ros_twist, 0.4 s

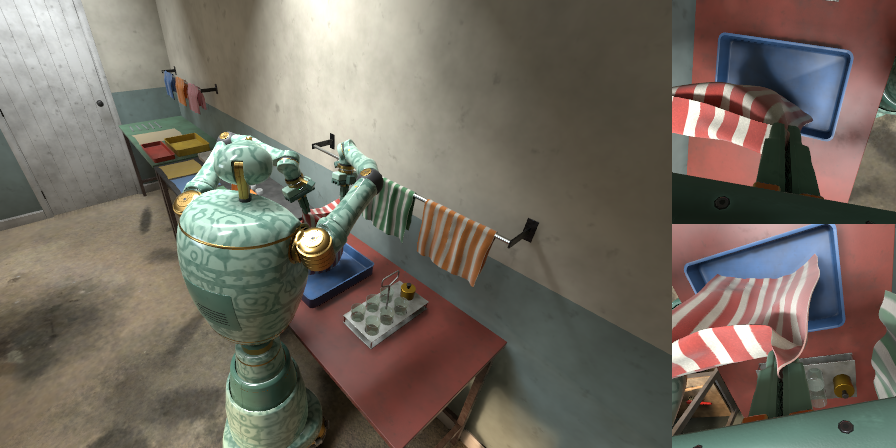R 526 -105 375, -19 -3 -98, 89 -42 -16, 2. L 338 -33 401, 17 -23 -96, -86 44 -25, 2. Base. Camera -636 -635 1084, 75 36 -55, 45 -89 2

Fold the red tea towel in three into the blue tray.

right_twist: {linear: {x: 0.026, y: 0.053, z: 0.033}, angular: {x: 0.05, y: -0.03, z: 0.00}}
right_gripper: {position: 0.000}
left_twist: {linear: {x: 0.023, y: 0.054, z: 0.033}, angular: {x: 0.02, y: -0.01, z: -0.04}}
left_gripper: {position: 0.000}
cmd_vel: {linear: {x: 0.000, y: 0.000}, angular: {z: 0.000}}
